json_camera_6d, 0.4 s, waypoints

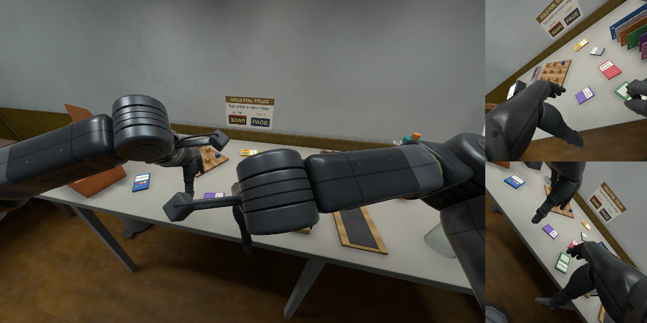R 1 133 357, 0 82 57, -16 -57 81, 96, tips 15 -12 123, 21 106 124, 4 106 125, -13 107 122, -28 104 102. L -124 58 422, 0 83 56, 1 56 -83, 96, tips 15 12 123, 21 -106 124, 4 -106 125, -13 -107 122, -28 -104 102. Base. Camera 446, 0 -82 -57
{"right": {"position": [0.001, 0.133, 0.357], "rotation": [-0.988, 0.091, -0.127, -0.157, -0.565, 0.810], "gripper": 0.096, "thumb": [0.015, -0.012, 0.123], "index": [0.021, 0.106, 0.124], "middle": [0.004, 0.106, 0.125], "ring": [-0.013, 0.107, 0.122], "little": [-0.028, 0.104, 0.102]}, "left": {"position": [-0.124, 0.058, 0.422], "rotation": [1.000, -0.004, 0.009, 0.010, 0.564, -0.826], "gripper": 0.096, "thumb": [0.015, 0.012, 0.123], "index": [0.021, -0.106, 0.124], "middle": [0.004, -0.106, 0.125], "ring": [-0.013, -0.107, 0.122], "little": [-0.028, -0.104, 0.102]}, "base": [0.000, 0.000, 0.000]}

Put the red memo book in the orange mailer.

{"right": {"position": [0.002, 0.133, 0.356], "rotation": [-0.988, 0.090, -0.128, -0.157, -0.567, 0.809], "gripper": 0.096, "thumb": [0.015, -0.012, 0.123], "index": [0.021, 0.106, 0.124], "middle": [0.004, 0.106, 0.125], "ring": [-0.013, 0.107, 0.122], "little": [-0.028, 0.104, 0.102]}, "left": {"position": [-0.123, 0.058, 0.420], "rotation": [1.000, -0.002, 0.010, 0.010, 0.566, -0.824], "gripper": 0.096, "thumb": [0.015, 0.012, 0.123], "index": [0.021, -0.106, 0.124], "middle": [0.004, -0.106, 0.125], "ring": [-0.013, -0.107, 0.122], "little": [-0.028, -0.104, 0.102]}, "base": [0.098, 0.040, -0.121]}
